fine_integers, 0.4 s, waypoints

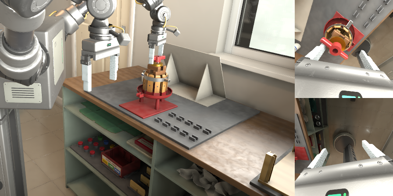R 300 -319 328, 0 0 -100, -57 -82 0, 110. L 541 215 260, -1 -1 -100, -49 -87 1, 105. Base. Camera 319 -1095 598, 14 92 -38, 99 -12 8
30042,-31927,32804,-29961,9380,-21,11000,54107,21502,26043,30300,-7992,-93,10544,0,0,0

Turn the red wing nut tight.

30056,-32019,32762,-29952,9375,-1,11000,54815,20990,26031,30347,-7999,-50,10563,-1,0,1
